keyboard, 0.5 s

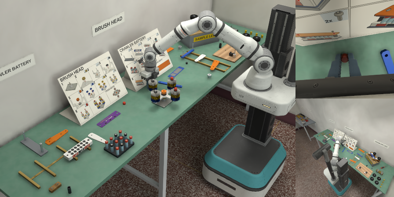R 15 1223 1852, 0 100 0, 68 0 73, 15. Base. Camera 1239, 0 58 82, 100 0 0

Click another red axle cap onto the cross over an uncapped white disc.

> r96 s3 x15
